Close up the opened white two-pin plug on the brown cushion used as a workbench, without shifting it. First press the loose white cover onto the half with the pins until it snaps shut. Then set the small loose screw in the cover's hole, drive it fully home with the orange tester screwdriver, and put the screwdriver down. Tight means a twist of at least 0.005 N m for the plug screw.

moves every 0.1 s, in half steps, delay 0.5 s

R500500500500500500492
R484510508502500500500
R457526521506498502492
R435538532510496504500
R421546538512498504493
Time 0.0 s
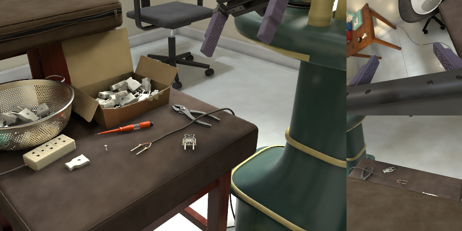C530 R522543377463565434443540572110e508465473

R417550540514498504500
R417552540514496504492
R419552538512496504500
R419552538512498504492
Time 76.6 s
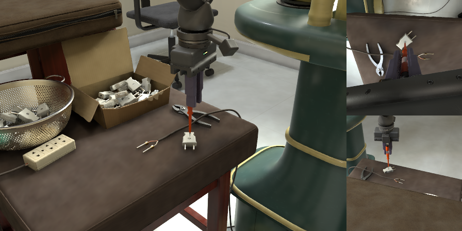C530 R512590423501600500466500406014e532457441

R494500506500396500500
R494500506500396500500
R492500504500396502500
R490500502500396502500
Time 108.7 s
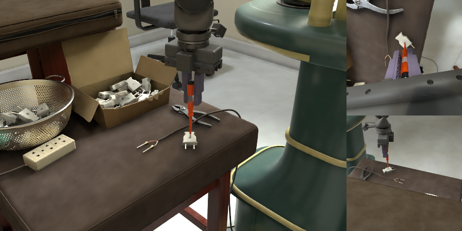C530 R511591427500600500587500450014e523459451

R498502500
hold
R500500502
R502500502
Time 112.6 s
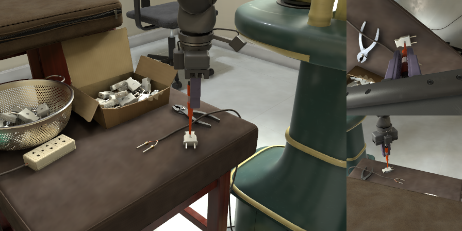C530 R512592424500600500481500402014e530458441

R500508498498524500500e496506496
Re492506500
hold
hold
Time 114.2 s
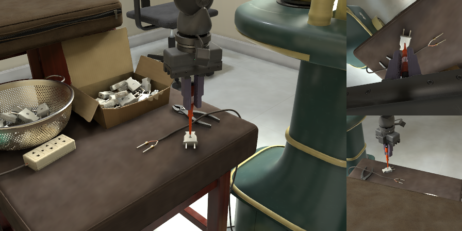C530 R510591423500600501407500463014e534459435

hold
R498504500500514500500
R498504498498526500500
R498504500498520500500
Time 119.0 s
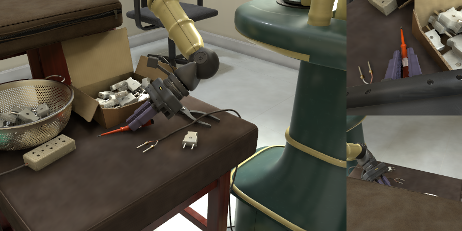C530 R473613439423557473467500594015e490532511

hold
hold
R502488502502500500516
R508464504e496462500
R518442508500500500500
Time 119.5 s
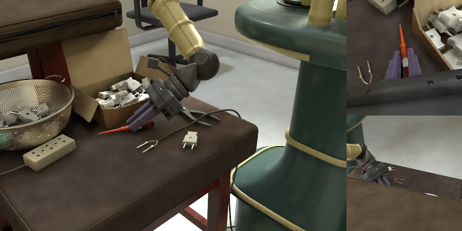C530 R473614439423557472466500594032e490533511

R532434511
R540436513
R540446513
R530466511
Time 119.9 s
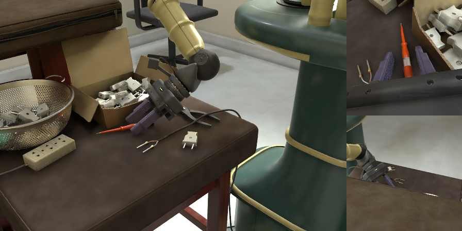C530 R474612439423557473466500594050e490529511

R514484504
hold
hold
hold
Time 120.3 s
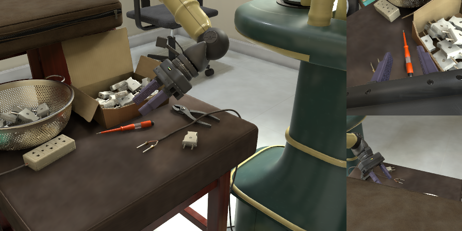C530 R481598442423557472466500594050e491521513

hold
hold
hold
hold
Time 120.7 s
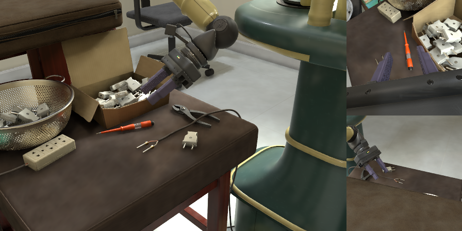C530 R484595443423557473466500594050e491520513

hold
hold
hold
hold
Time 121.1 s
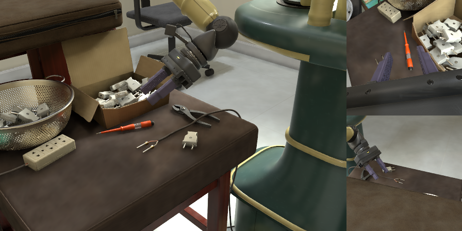C530 R484595443423557473466500594050e491520513

hold
hold
hold
hold
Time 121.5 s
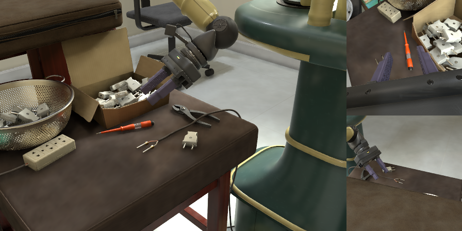C530 R484595443423557473467500594050e491520513

done
